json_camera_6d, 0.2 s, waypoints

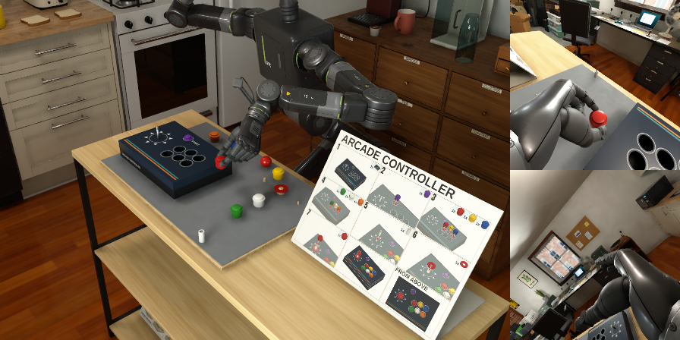R -246 -625 1802, 14 56 -82, -98 -6 -20, 96, tips 15 -12 123, 21 106 124, 4 106 125, -13 107 122, -28 104 102. L -88 -30 1539, -70 67 26, -19 -52 83, 18, tips 15 -23 124, 15 -67 125, 7 -45 63, -10 -42 56, -22 -41 51. Camera 909, 0 -84 -54
{"right": {"position": [-0.246, -0.625, 1.802], "rotation": [0.162, -0.828, -0.538, -0.977, -0.058, -0.204], "gripper": 0.096, "thumb": [0.015, -0.012, 0.123], "index": [0.021, 0.106, 0.124], "middle": [0.004, 0.106, 0.125], "ring": [-0.013, 0.107, 0.122], "little": [-0.028, 0.104, 0.102]}, "left": {"position": [-0.088, -0.030, 1.539], "rotation": [-0.694, -0.529, -0.489, -0.186, -0.524, 0.831], "gripper": 0.018, "thumb": [0.015, -0.023, 0.124], "index": [0.015, -0.067, 0.125], "middle": [0.007, -0.045, 0.063], "ring": [-0.010, -0.042, 0.056], "little": [-0.022, -0.041, 0.051]}}

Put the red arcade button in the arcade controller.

{"right": {"position": [-0.246, -0.625, 1.802], "rotation": [0.162, -0.828, -0.537, -0.977, -0.058, -0.205], "gripper": 0.096, "thumb": [0.015, -0.012, 0.123], "index": [0.021, 0.106, 0.124], "middle": [0.004, 0.106, 0.125], "ring": [-0.013, 0.107, 0.122], "little": [-0.028, 0.104, 0.102]}, "left": {"position": [-0.131, -0.054, 1.570], "rotation": [-0.700, -0.548, -0.459, -0.135, -0.529, 0.838], "gripper": 0.003, "thumb": [0.015, -0.032, 0.122], "index": [0.016, -0.058, 0.123], "middle": [0.007, -0.045, 0.063], "ring": [-0.011, -0.042, 0.056], "little": [-0.021, -0.041, 0.051]}}
